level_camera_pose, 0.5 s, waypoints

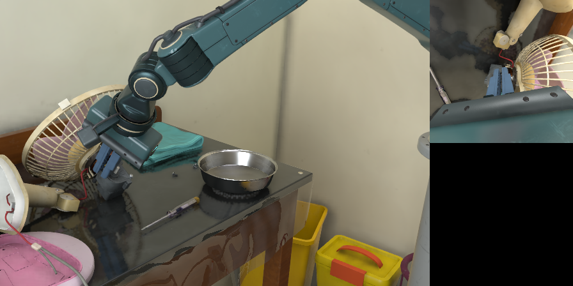R -169 353 810, -40 82 41, -83 -52 22, 5. Camera 426, 1 35 94, 100 -4 0
R458588452460582541417448522005

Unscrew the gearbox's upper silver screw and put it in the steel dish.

R457588453460582541470446579007
